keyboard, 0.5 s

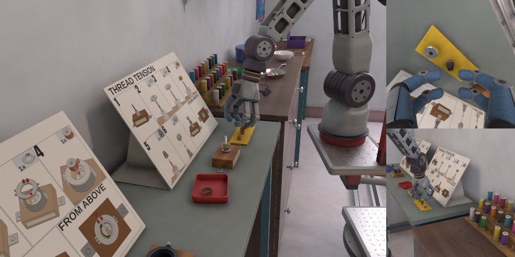R 114 438 971, -30 94 -14, 43 0 -90, 26, tips 19 -21 130, 18 20 131, -18 21 130, -18 -21 130. Base. Camera 484, -3 41 91, 100 7 0

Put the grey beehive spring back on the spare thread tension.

> f20 x6 thumb 0 2 0 index 0 -2 0 middle 0 -1 0 ring 0 2 0
